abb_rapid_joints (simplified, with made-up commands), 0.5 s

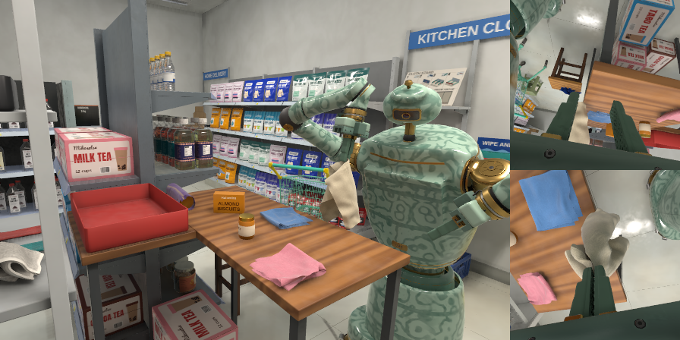R joints 141 24 -69 116 -114 137 144, 415 -75 221, 21 -1 -98, -97 12 -21, 2. L joints 71 81 -34 126 153 -89 -21, 444 239 89, 1 -70 -71, 100 1 0, 40. Torso joints 107. Base. Camera 1204 545 374, -57 -80 -20, -82 58 2
T_ROB_R: MoveAbsJ [141.1,24.4,-69.0,116.2,-114.5,137.2,144.2], v10, fine, tool0;
T_ROB_R: g_MoveTo 2.2;
T_ROB_L: MoveAbsJ [70.8,81.2,-33.7,125.7,152.7,-89.1,-21.2], v10, fine, tool0;
T_ROB_L: g_MoveTo 40.4;
Set_torso [106.9];
Set_base [0.0,0.0,0.0];

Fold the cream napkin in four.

T_ROB_R: MoveAbsJ [141.6,16.0,-70.2,110.9,-114.9,134.8,141.9], v100, fine, tool0;
T_ROB_R: g_MoveTo 4.3;
T_ROB_L: MoveAbsJ [66.0,87.0,-33.2,128.1,155.2,-81.6,-30.5], v50, fine, tool0;
Set_base [0.0,0.2,0.0];
